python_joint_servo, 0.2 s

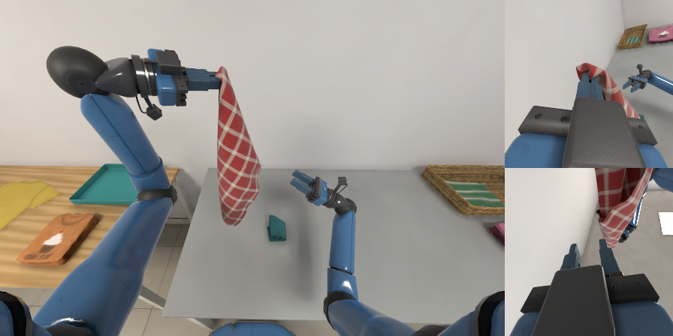R joints 19 13 97 114 -81 108, 552 -161 1155, 29 86 42, -95 32 0, 37. L joints 10 65 122 69 -103 -28, 532 85 1492, 51 -84 -17, -76 -35 -56, 3. Torso joints 668. Base. Head 0 42. Camera 114 0 1601, 74 0 -67, 0 -100 0
right.servo_j([0.324, 0.227, 1.694, 1.984, -1.422, 1.891])
right.gripper.move(0.037)
left.servo_j([0.168, 1.132, 2.134, 1.212, -1.790, -0.481])
left.gripper.move(0.003)
torso.move(0.668)
base.move(0.000, 0.000, 0.000)
head.move(0.000, 0.734)

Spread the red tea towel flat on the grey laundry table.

left.servo_j([0.168, 1.132, 2.135, 1.212, -1.790, -0.480])
left.gripper.move(0.000)
head.move(0.000, 0.736)
